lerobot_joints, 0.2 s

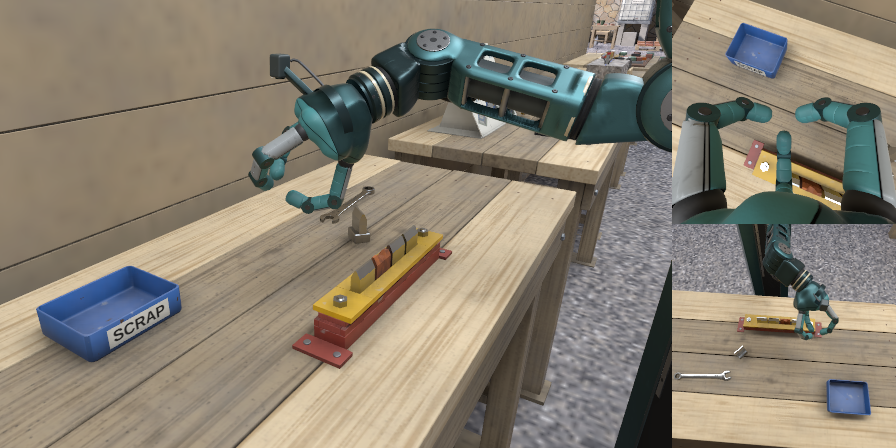R joints 19 -15 117 58 -61 79, 464 -16 178, 67 -3 -75, -42 -84 -34, 30, tips 0 -24 136, 20 12 136, -20 12 136. Torso joints 811. Base. Camera 302 563 389, 13 -91 -40, -99 -15 1
{"j1.pos": 19.3, "j2.pos": -15.1, "j3.pos": 117.1, "j4.pos": 58.4, "j5.pos": -61.5, "j6.pos": 79.2, "grip.pos": 21, "thumb_x.pos": 0.0, "thumb_y.pos": -23.8, "thumb_z.pos": 136.4, "index_x.pos": 20.1, "index_y.pos": 11.6, "index_z.pos": 136.4, "middle_x.pos": -20.2, "middle_y.pos": 11.6, "middle_z.pos": 136.3, "t1.pos": 811.2, "forward.pos": 0.0, "left.pos": 0.0, "turn_left.pos": 0.0}

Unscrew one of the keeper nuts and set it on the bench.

{"j1.pos": 18.5, "j2.pos": -14.4, "j3.pos": 116.6, "j4.pos": 56.6, "j5.pos": -62.1, "j6.pos": 81.2, "grip.pos": 21, "thumb_x.pos": 0.0, "thumb_y.pos": -23.7, "thumb_z.pos": 136.2, "index_x.pos": 20.4, "index_y.pos": 11.6, "index_z.pos": 136.5, "middle_x.pos": -20.4, "middle_y.pos": 11.5, "middle_z.pos": 135.8, "t1.pos": 811.2, "forward.pos": 0.3, "left.pos": 0.0, "turn_left.pos": 0.0}
